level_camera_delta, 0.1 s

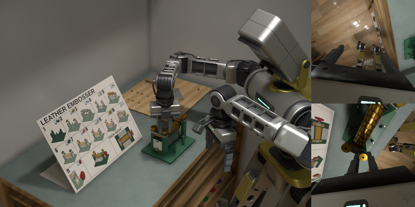R 30 908 1322, 0 100 0, 99 0 13, 25. L 185 782 992, 0 100 0, -32 0 95, 110. Base. Camera 1045, 0 51 86, 100 1 0

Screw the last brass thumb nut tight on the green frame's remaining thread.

R500501500500502500475 L500500500 B500500500
